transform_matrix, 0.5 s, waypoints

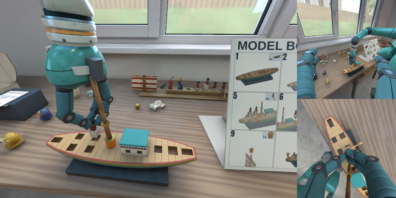R 401 24 122, 1 11 -99, 65 -75 -8, 0, tips 0 -9 146, 12 6 147, -12 9 147. L 278 354 433, 50 -86 -11, -86 -51 -1, 126, tips 0 75 145, 12 -74 147, -12 -74 147. Base. Head -20 33. Camera 192 -30 290, 79 -29 -55, -34 -94 0
right matrix: 0.756 0.654 0.006 0.401 0.650 -0.752 0.113 0.024 0.078 -0.082 -0.994 0.122; gripper: 0.000; thumb: 0.000 -0.009 0.146; index: 0.012 0.006 0.147; middle: -0.012 0.009 0.147
left matrix: 0.053 -0.862 0.505 0.278 -0.100 -0.508 -0.856 0.354 0.994 -0.005 -0.113 0.433; gripper: 0.126; thumb: 0.000 0.075 0.145; index: 0.012 -0.074 0.147; middle: -0.012 -0.074 0.147
base: 0.000 0.000 0.000
head: -0.348 0.577

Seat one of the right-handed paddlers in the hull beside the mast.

right matrix: 0.755 0.655 0.006 0.402 0.650 -0.751 0.114 0.026 0.079 -0.082 -0.994 0.116; thumb: 0.000 -0.007 0.145; index: 0.012 0.004 0.146; middle: -0.012 0.007 0.146
left matrix: 0.054 -0.862 0.504 0.278 -0.103 -0.507 -0.856 0.354 0.993 -0.005 -0.116 0.432
head: -0.336 0.573
